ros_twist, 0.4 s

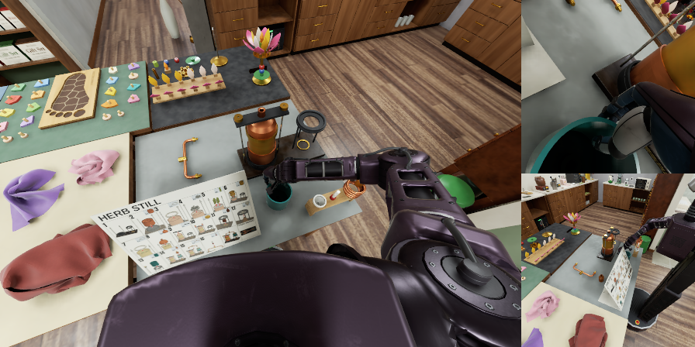R 411 -70 67, -15 -8 -98, 85 50 -17, 19, tips 13 22 104, 20 53 107, 4 54 105, -8 35 49, -18 35 44. Base. Camera 116 -7 716, 47 -3 -88, -7 -100 0

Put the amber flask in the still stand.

twist: {linear: {x: 0.000, y: 0.000, z: 0.000}, angular: {x: 0.00, y: 0.00, z: 0.00}}
gripper: {position: 0.029}
thumb: {thumb_x: -0.002, thumb_y: 0.008, thumb_z: 0.000}
index: {index_x: 0.000, index_y: -0.008, index_z: 0.000}
middle: {middle_x: 0.000, middle_y: 0.000, middle_z: 0.000}
ring: {ring_x: 0.000, ring_y: -0.003, ring_z: 0.012}
little: {little_x: 0.001, little_y: -0.002, little_z: 0.006}
cmd_vel: {linear: {x: 0.000, y: 0.000}, angular: {z: 0.000}}
